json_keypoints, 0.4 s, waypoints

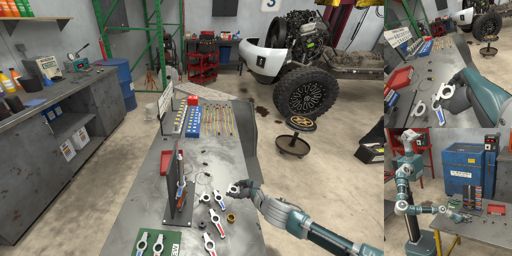R 604 -179 891, 36 67 -64, 88 -47 1, 19, tips 15 23 124, 14 69 125, 6 45 63, -10 43 56, -22 42 51. Base. Camera 143 -5 1509, 84 0 -55, 0 -100 0
{"arm": {"points": [561.0, -259.7, 967.9, 586.9, -169.7, 890.4, 621.2, -187.8, 890.6], "thumb": [15.2, 23.1, 124.2], "index": [14.5, 68.7, 125.2], "middle": [6.5, 45.1, 62.6], "ring": [-10.0, 43.4, 55.7], "little": [-21.9, 41.9, 51.0]}, "base": [0.0, 0.0, 0.000]}

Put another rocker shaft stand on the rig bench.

{"arm": {"points": [557.0, -275.1, 900.6, 593.9, -190.9, 822.6, 614.4, -203.1, 822.8], "thumb": [17.4, 49.0, 116.3], "index": [18.4, 43.9, 117.3], "middle": [6.5, 45.1, 62.5], "ring": [-10.1, 43.7, 55.5], "little": [-21.3, 41.1, 51.3]}, "base": [0.1, 0.0, 0.000]}
